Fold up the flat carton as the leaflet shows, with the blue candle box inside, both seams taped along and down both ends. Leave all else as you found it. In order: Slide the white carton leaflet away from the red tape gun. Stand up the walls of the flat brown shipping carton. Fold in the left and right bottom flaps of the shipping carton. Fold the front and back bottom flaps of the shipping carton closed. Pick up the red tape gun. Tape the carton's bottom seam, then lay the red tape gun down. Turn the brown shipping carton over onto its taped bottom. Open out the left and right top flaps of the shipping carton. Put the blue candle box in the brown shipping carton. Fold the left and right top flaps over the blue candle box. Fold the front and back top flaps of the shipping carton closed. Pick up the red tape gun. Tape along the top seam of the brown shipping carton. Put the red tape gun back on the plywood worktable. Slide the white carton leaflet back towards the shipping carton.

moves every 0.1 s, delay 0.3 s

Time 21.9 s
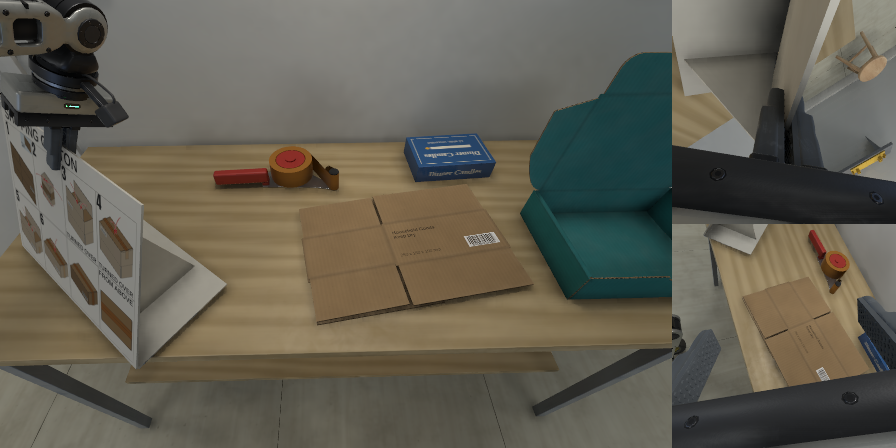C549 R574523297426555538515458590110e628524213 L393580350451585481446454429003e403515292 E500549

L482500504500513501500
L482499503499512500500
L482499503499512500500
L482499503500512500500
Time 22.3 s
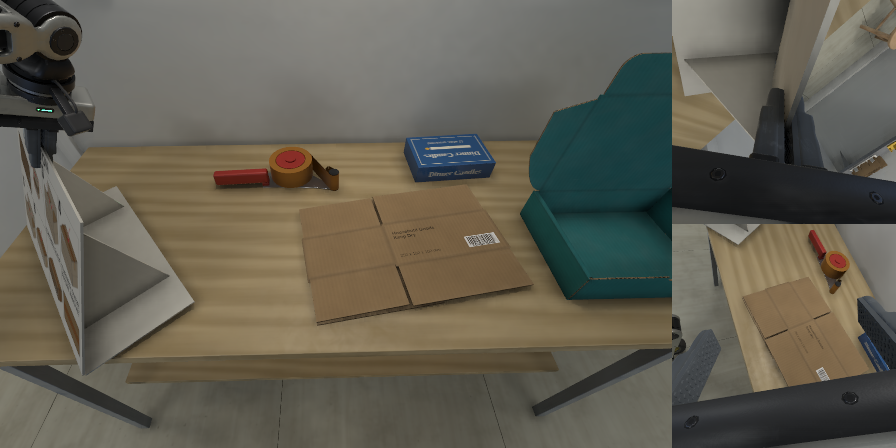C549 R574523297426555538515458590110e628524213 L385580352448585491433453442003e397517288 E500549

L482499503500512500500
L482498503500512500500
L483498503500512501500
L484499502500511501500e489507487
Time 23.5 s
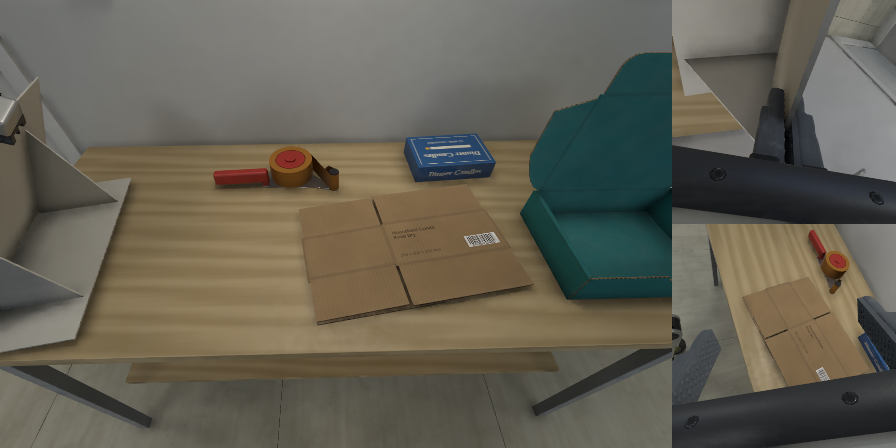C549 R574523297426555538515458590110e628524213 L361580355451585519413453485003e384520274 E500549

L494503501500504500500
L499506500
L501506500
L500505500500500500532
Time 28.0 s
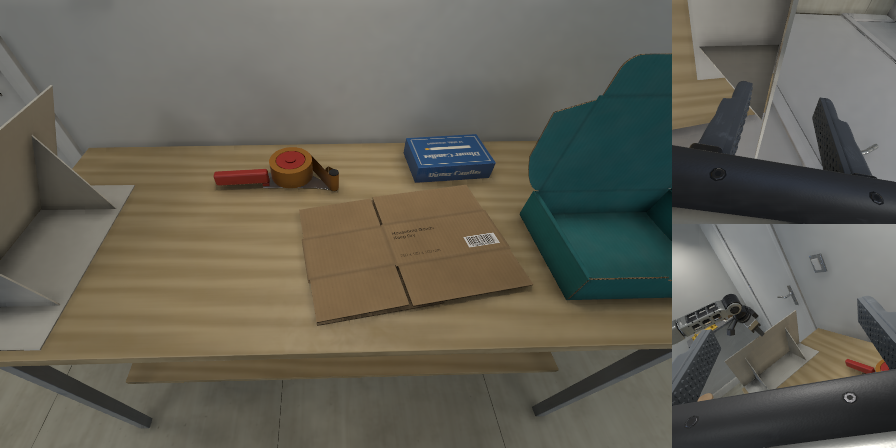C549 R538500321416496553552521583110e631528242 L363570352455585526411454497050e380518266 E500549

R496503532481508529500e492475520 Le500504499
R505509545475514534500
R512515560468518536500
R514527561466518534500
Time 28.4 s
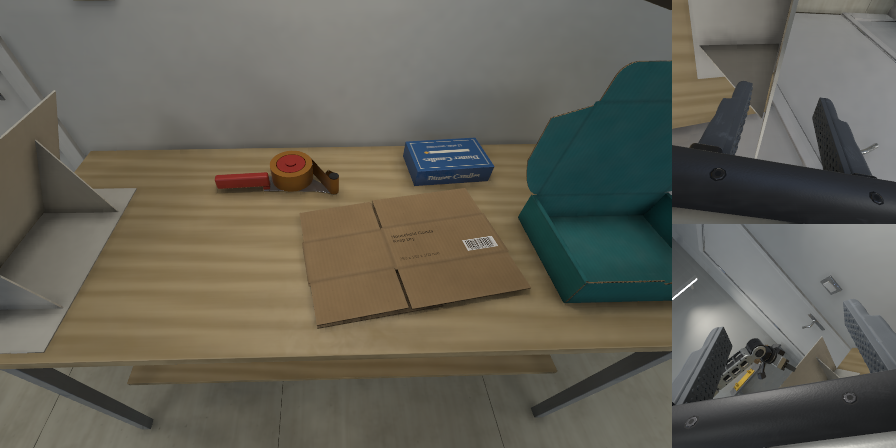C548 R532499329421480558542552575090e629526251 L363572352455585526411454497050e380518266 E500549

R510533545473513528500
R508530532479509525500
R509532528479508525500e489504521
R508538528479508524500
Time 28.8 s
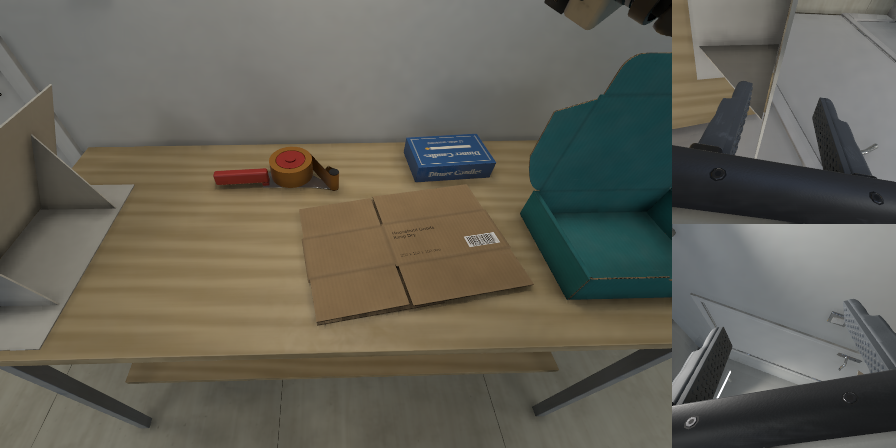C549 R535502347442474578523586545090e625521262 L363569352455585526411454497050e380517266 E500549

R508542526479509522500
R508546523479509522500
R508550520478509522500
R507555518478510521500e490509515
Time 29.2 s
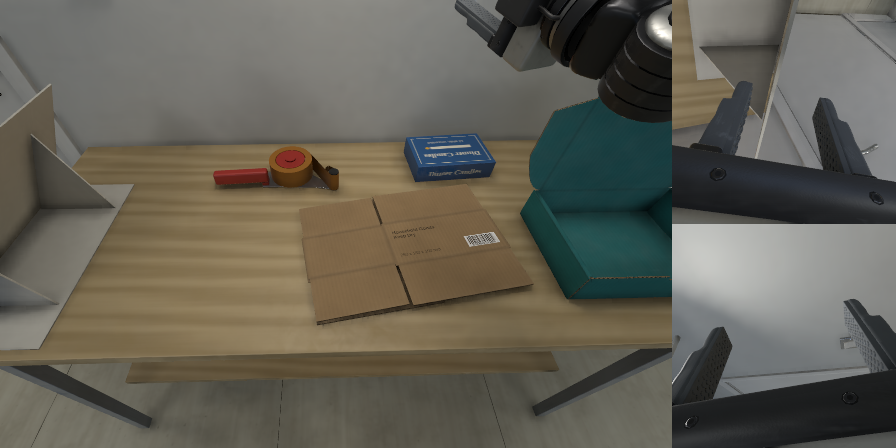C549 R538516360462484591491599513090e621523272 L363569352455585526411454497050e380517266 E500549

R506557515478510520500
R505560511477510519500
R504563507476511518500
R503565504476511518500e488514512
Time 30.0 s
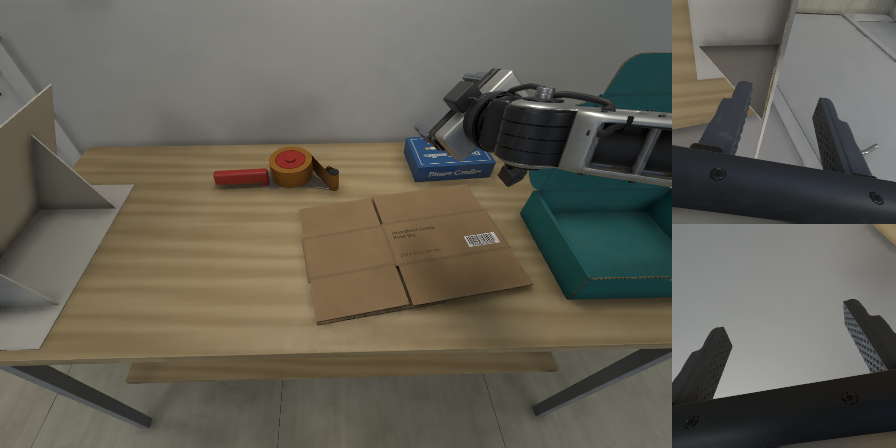C549 R544571373488540591429560464090e611535285 L363569352455585526411454497050e380517266 E500549

R498564482474511512500e489514507
R498562479473511511500e487516507
R497560475472511510500e487516506
R497553474475509509500e488515505
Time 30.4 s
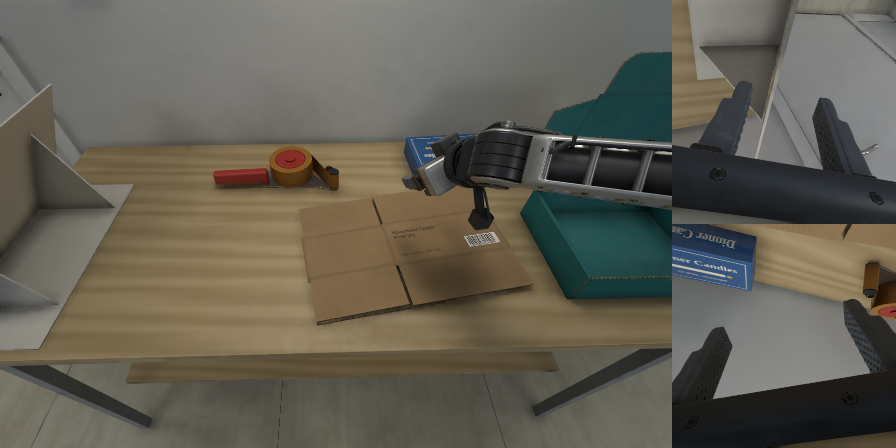C549 R543600369490570571412527461090e606541289 L363569352455585526411454497050e380517266 E500549

R498530484485505505500e493508503
R499508495
hold
R500500500
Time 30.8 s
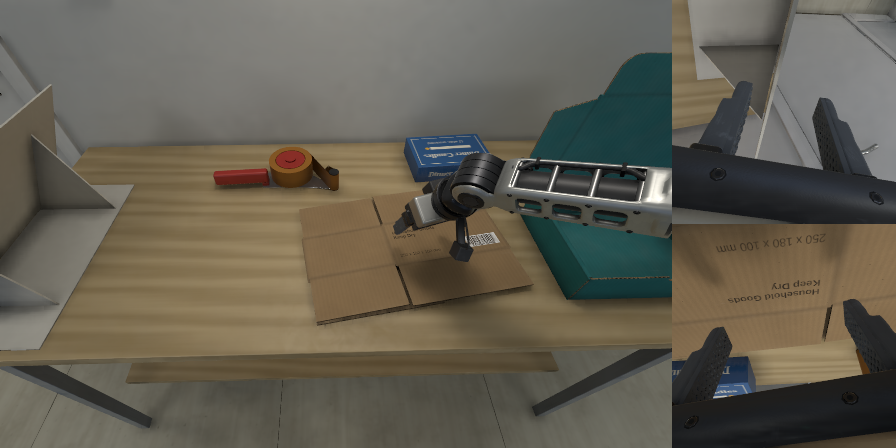C549 R542625358487590542405501469090e601549291 L363569352455585526411454497050e380517266 E500549

R500502500
R500511500
R501520500
R501523500
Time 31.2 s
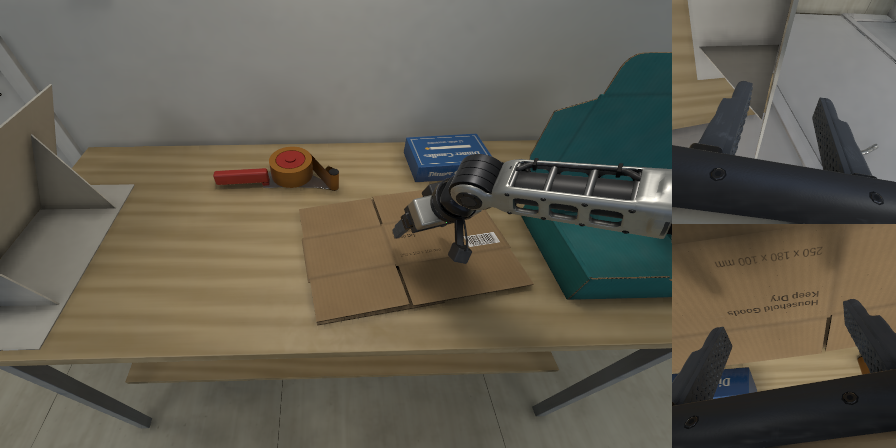C549 R542625358487591540405500469090e600549292 L363569352455585526411454497050e380517266 E500549

R501522500
R500516500
R500511500
R500509500
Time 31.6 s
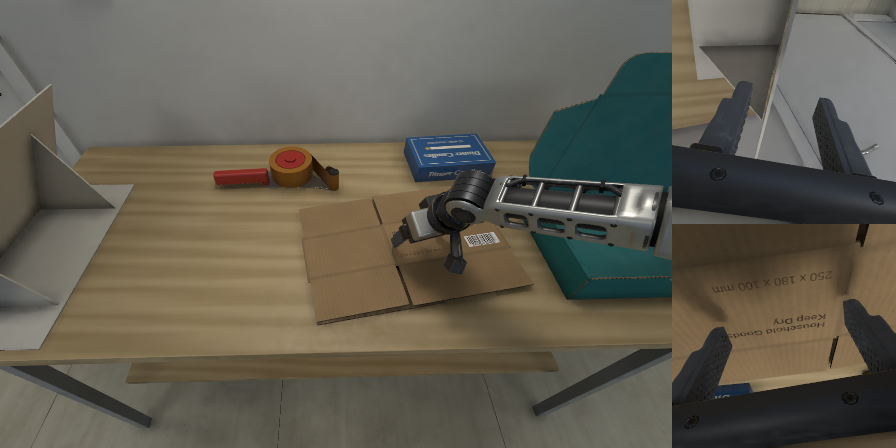C549 R542634358487591540405500469090e598553292 L363569352455585526411454497050e380517266 E500549

R500510499
R497511499499501500500
R491511499499502500500
R476511498499504500500e482507509
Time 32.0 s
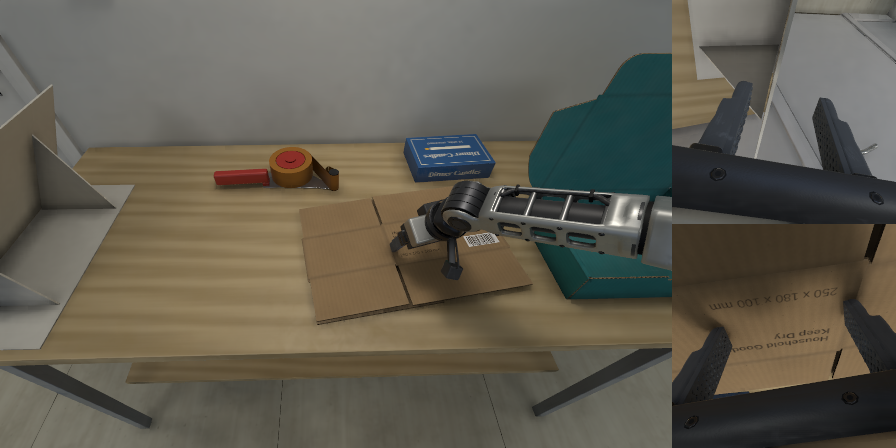C548 R542637359487590541405500469090e597556292 L363569352455585526411454497050e380518267 E500549

R462511496499505500500
R459511495498506500500
R461511495498506500500
R460511494498506500500
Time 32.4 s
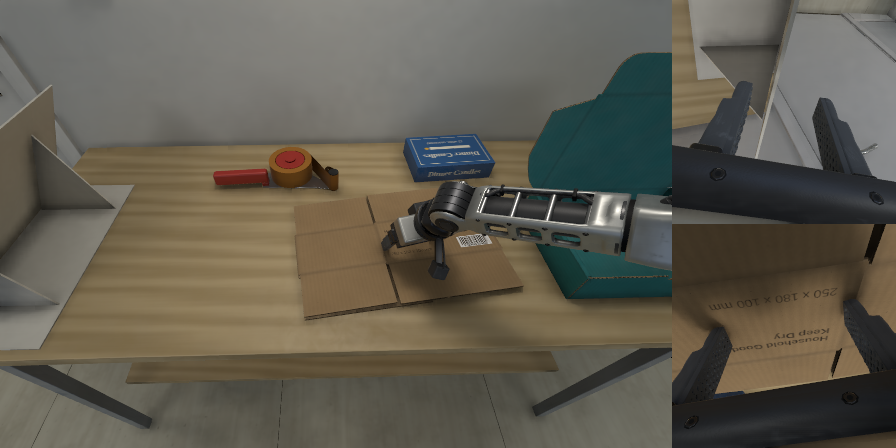C548 R538637359488590542404500472090e593556294 L363569352455585526411454497050e380518267 E500549

R463511495498505500500
R474511495498503500500
R487508496e487502503
R494496496e498494503
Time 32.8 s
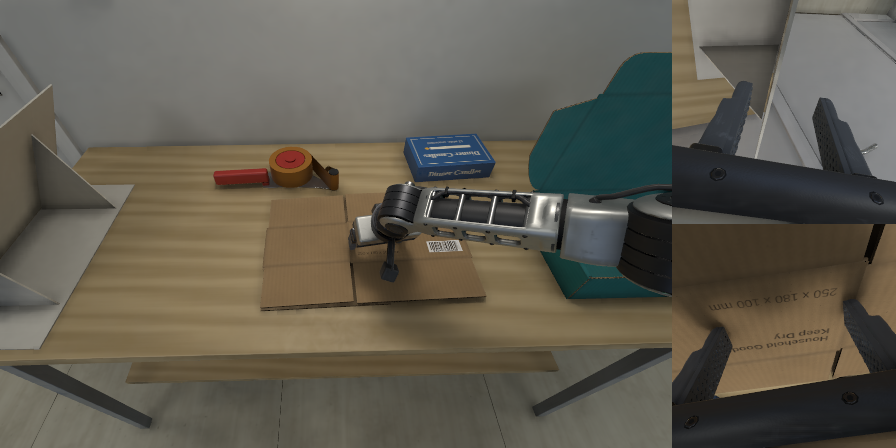C548 R521636358492590543402500482090e581560298 L363569352455585526411454497050e380517267 E500549

R497482497
R499469500500500500500
R500470500
R500483500
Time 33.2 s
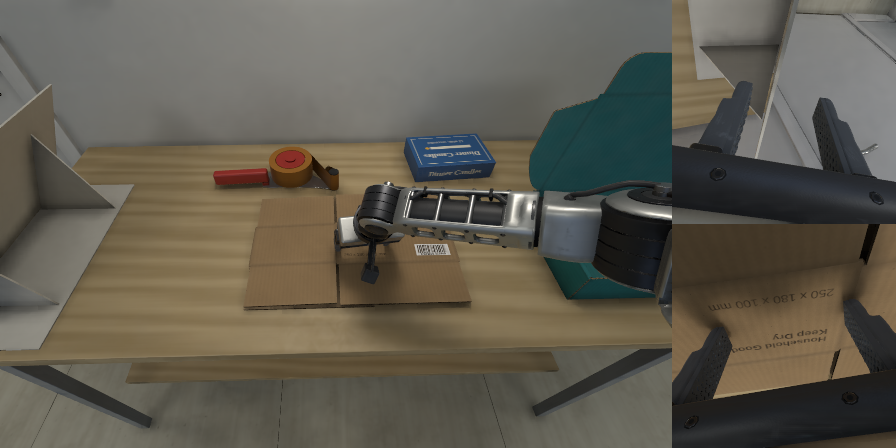C549 R514635356494591541401500485090e576560299 L363569352455585526411454497050e380517266 E500549

hold
hold
R502500500 L504501500500502500500
R515500500 L525502501498512501500
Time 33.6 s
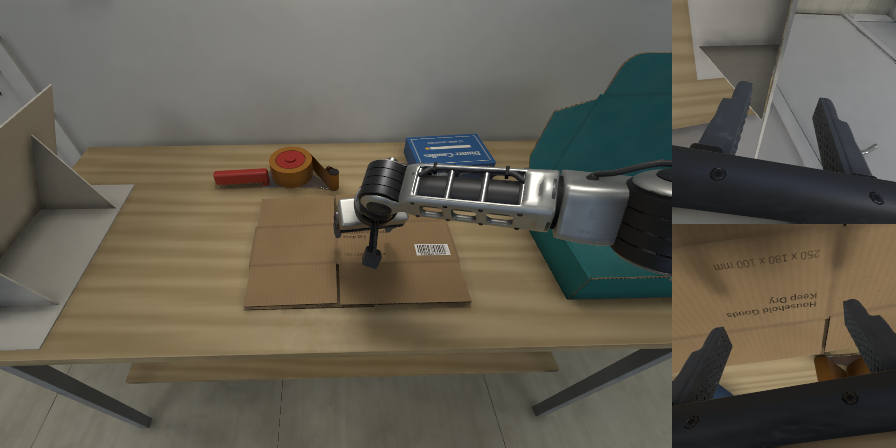C549 R514625356494591542401500485090e578555301 L363569352455585526411454497050e380517266 E500549

R528500500500501501500 L548505501496523501460
R534501500e526494491 L556512501496526500460
R534501500499501501500 L554523501496525500460
R534500501499501501500 L550531501495524500500e504502508
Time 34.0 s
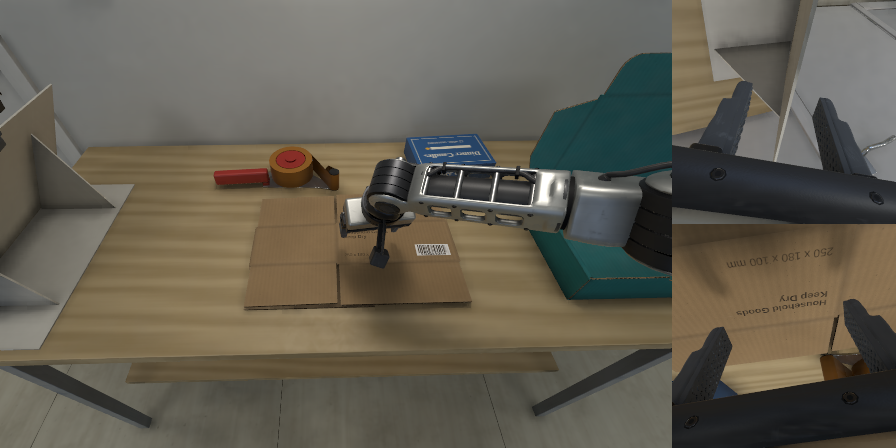C549 R519625356494591542401500485090e581555300 L371570352458586530412453509050e380518266 E500549

R534501501499501501500 L548535501496523500500e506503512
R535501500499501501500 L546536501497522500500e506507513
R534500500500501501460 L543539499496521500500e509508517
R534501500499501501460 L542541499496520500500e511509519
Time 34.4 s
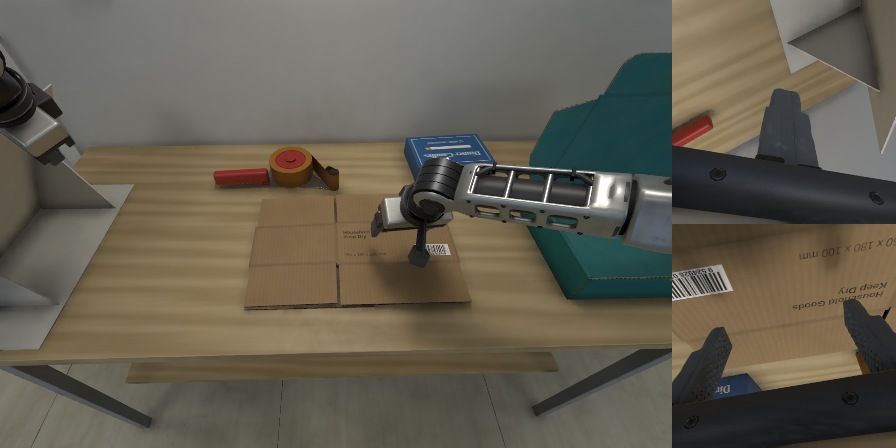C549 R534625357493591541401498487090e593553295 L394581353470588538423455545000e381518267 E500549

R534501500499501501460 L542541500497519500500e513512521
R534500501499502502460 L542541500497519499500e515513522
R534501500499502502465 L542541499497520499500e517512522
R534501501499503503500 L542541499497520500500
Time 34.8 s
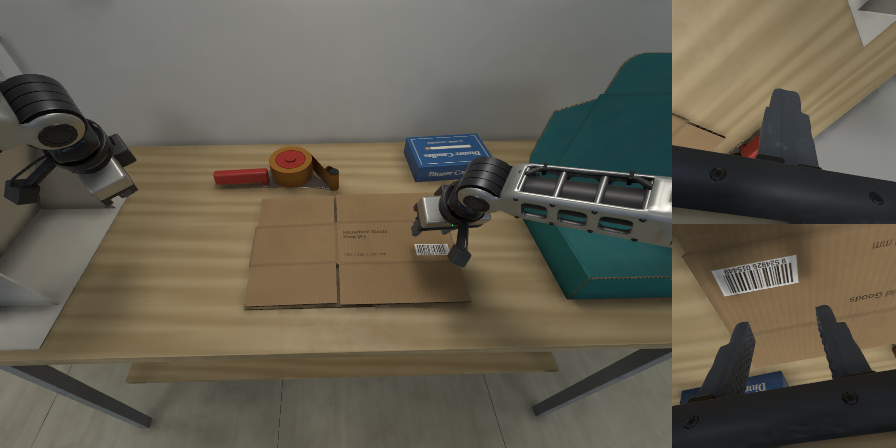C549 R547625357492591540401496488050e602551289 L411596353481590540439457567000e384522274 E500549

R533502501498504504500 L542540499497520500500
R529503501496506506500 L543538499496521500500
R524503501495508508500 L542534499497520500500
R514502501497505506500 L526520499498512500500
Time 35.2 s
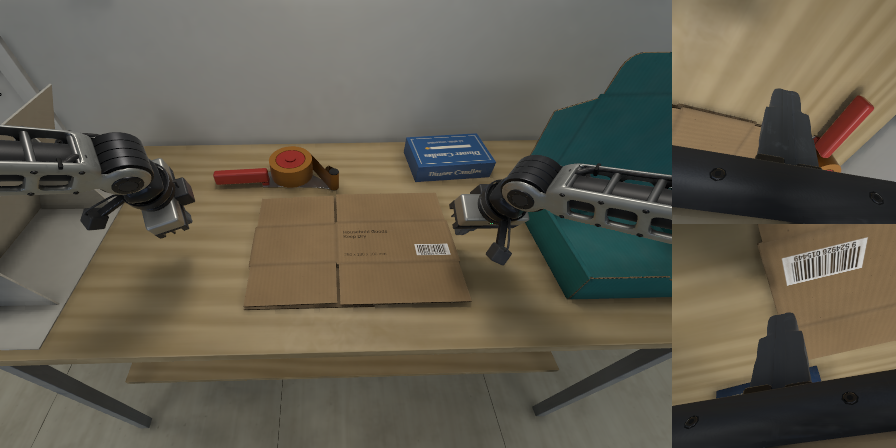C549 R562626357490591539401493492000e610549283 L430614353493592540462461584000e392528285 E500549

L508506499
hold
R500500500
hold
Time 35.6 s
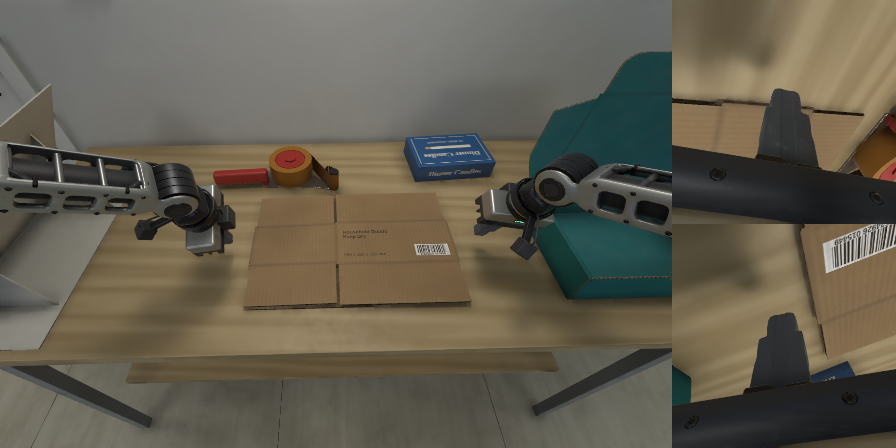C549 R572627357484592535402483501000e613549279 L446628353503593536486465593000e401535293 E500549

hold
R496512500 L504511501
R493525500 L507522501
R492531500e488512509 L508527501
R492527500 L508524500
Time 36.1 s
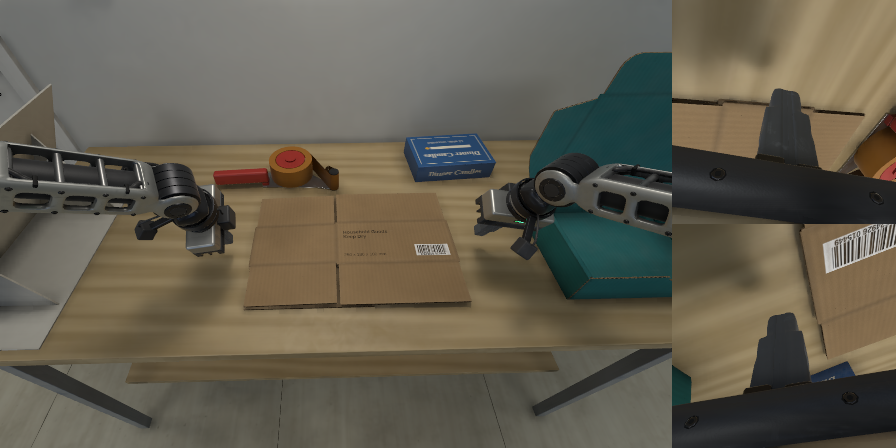C548 R572627358484592535402483501000e613549280 L446629353503593536486465593000e402535293 E500549

R490517500 L508517500
R490507499 L508509500e510504505
R490501500 L511506501
R489500501 L516506501
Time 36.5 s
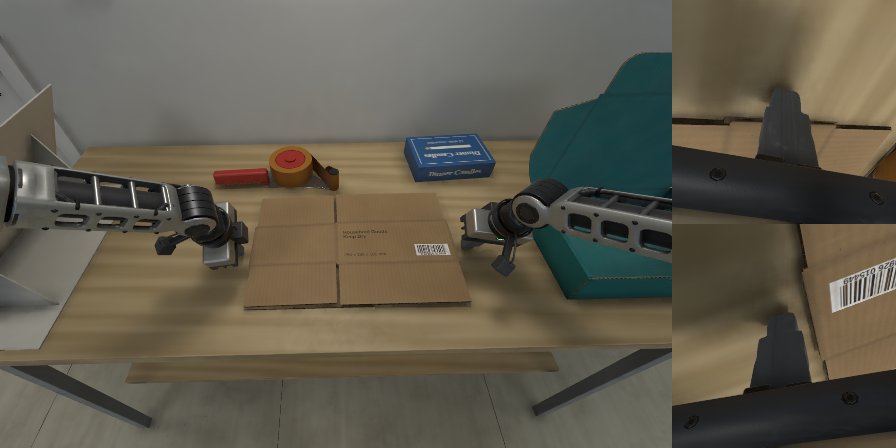C549 R569639357484592535401483501000e608554282 L450640353503593535486465593000e407542295 E500549

R489498501 L522506501
R489496501 L523506500
R487493501 L525506500
R484489501 L526506500
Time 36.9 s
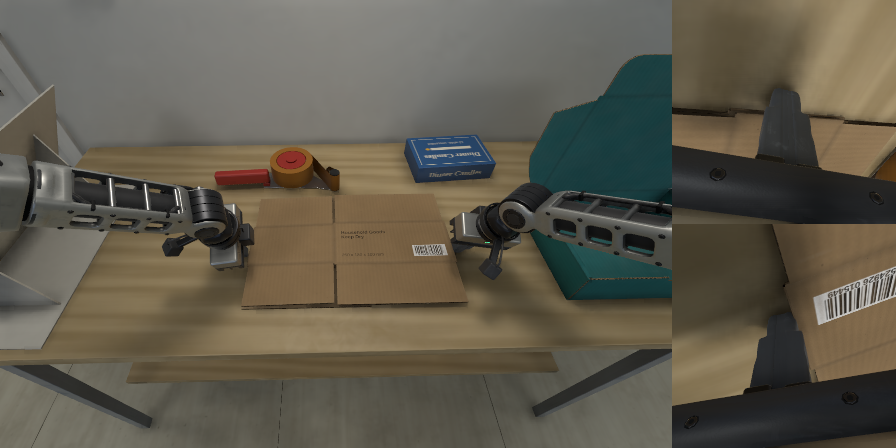C548 R564640358484592535401483501000e606555284 L452640354500593536486465592000e410543297 E500549

R482485501 L525506499
R481481501
R480476501 L521506498
R479472501 L518506498
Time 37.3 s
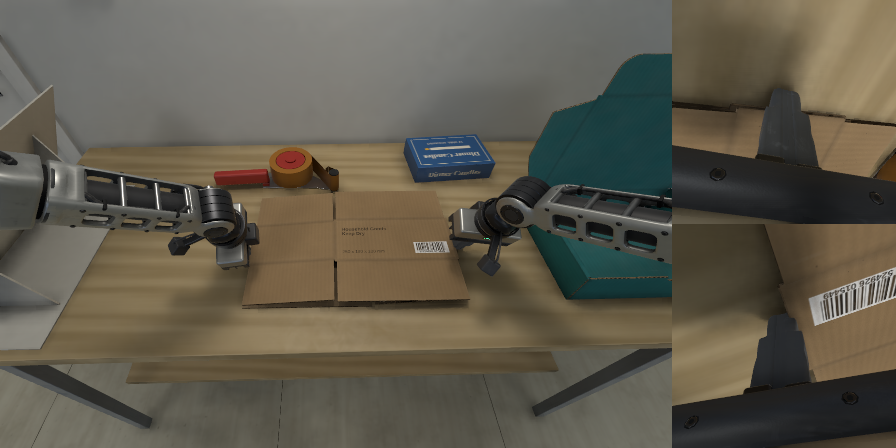C548 R564637357488593535401486503000e606554285 L453640354497593536485464592000e412544299 E500549

R478469501 L515506498
R478469500 L512506498
R483482500 L511506498
R489496500
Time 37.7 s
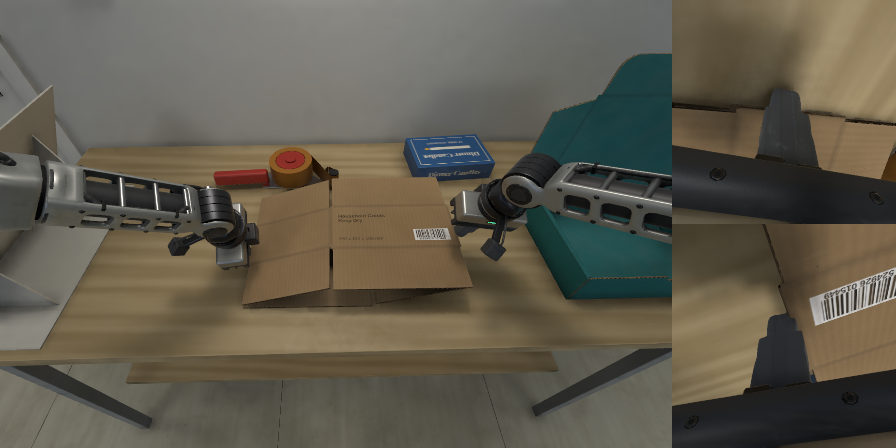C548 R562625358488593535401486502000e609550284 L453640354498593536485464592000e412544298 E500549

hold
hold
R482487500499499504500e499494503 L507505498500504491500
R471472499499499506500e498488506 L504503498500507485500
R461469499499499508500 L503503498499508481500
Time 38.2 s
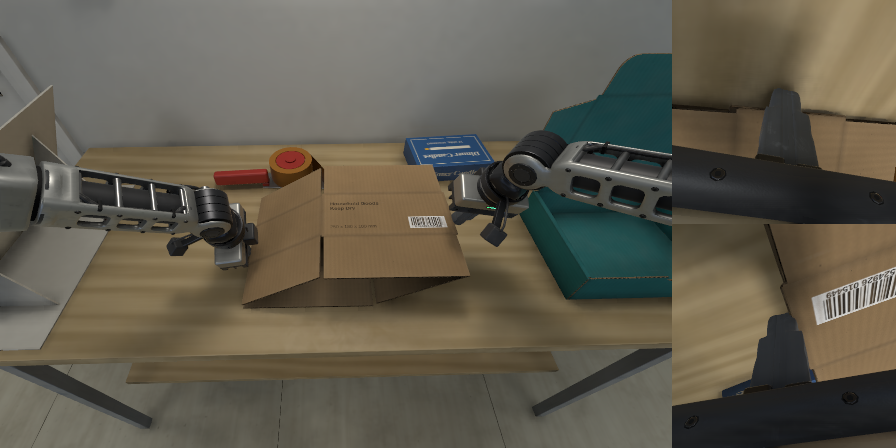C548 R559618358486592536401485502000e609547284 L453640354499593536485464592000e411544298 E500549

R458474499499499508500 L502502498499508480500
R457481498499499507500 L502502499500508481500
R460484499499500507500 L501502499501507483500
R457488499499500507500 L501501500501507483500
